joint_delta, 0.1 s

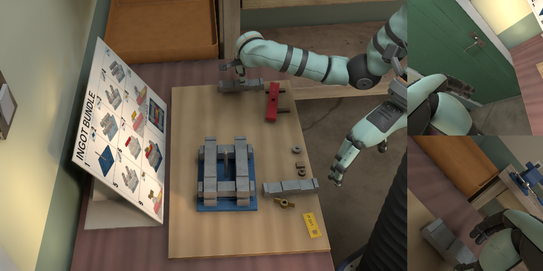R joints 10 16 44 90 7 -115 109, 268 -624 70, 0 -3 -100, -47 -88 3, 42, tips 13 12 104, 18 66 105, 3 66 106. L joints 120 35 -94 99 105 -85 118, 469 -35 403, 0 0 -100, -100 0 0, 81, tips 13 10 103, 18 -89 104, 3 -90 105. Torso joints 351. Base. Camera 885 228 962, -33 -59 -74, -84 54 -5

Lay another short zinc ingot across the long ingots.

R508510507464485505516501t500500500i500500500m500500500 L500501500501500500500500 B500500500
